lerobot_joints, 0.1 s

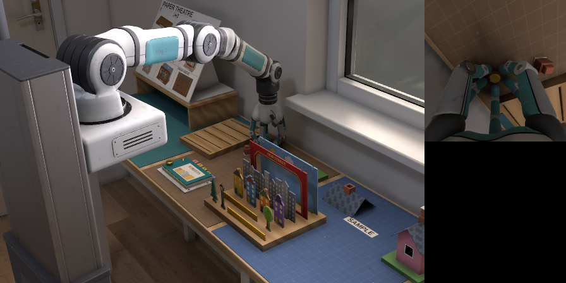R joints -15 92 32 0 56 -80, 746 184 15, 0 0 -100, -9 100 0, 34, tips 0 -24 147, 24 -8 147, 16 21 146, -15 20 146, -24 -8 147. Torso joints 847. Base. Camera -497 -1113 929, 55 71 -45, 77 -63 -5
{"j1.pos": -15.0, "j2.pos": 91.8, "j3.pos": 32.3, "j4.pos": -0.2, "j5.pos": 55.7, "j6.pos": -80.2, "grip.pos": 22, "thumb_x.pos": 0.0, "thumb_y.pos": -24.5, "thumb_z.pos": 146.6, "index_x.pos": 24.0, "index_y.pos": -7.7, "index_z.pos": 146.5, "middle_x.pos": 15.6, "middle_y.pos": 20.8, "middle_z.pos": 146.5, "ring_x.pos": -14.8, "ring_y.pos": 20.3, "ring_z.pos": 146.5, "little_x.pos": -23.9, "little_y.pos": -8.0, "little_z.pos": 146.6, "t1.pos": 846.8, "forward.pos": 0.0, "left.pos": 0.0, "turn_left.pos": 0.0}

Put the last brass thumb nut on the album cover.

{"j1.pos": -15.0, "j2.pos": 92.0, "j3.pos": 32.1, "j4.pos": -0.2, "j5.pos": 55.8, "j6.pos": -80.1, "grip.pos": 12, "thumb_x.pos": 0.0, "thumb_y.pos": -19.5, "thumb_z.pos": 146.6, "index_x.pos": 17.3, "index_y.pos": -5.9, "index_z.pos": 146.5, "middle_x.pos": 8.6, "middle_y.pos": 12.8, "middle_z.pos": 146.5, "ring_x.pos": -8.8, "ring_y.pos": 12.3, "ring_z.pos": 146.5, "little_x.pos": -16.9, "little_y.pos": -5.4, "little_z.pos": 146.6, "t1.pos": 846.7, "forward.pos": 0.0, "left.pos": 0.0, "turn_left.pos": 0.0}
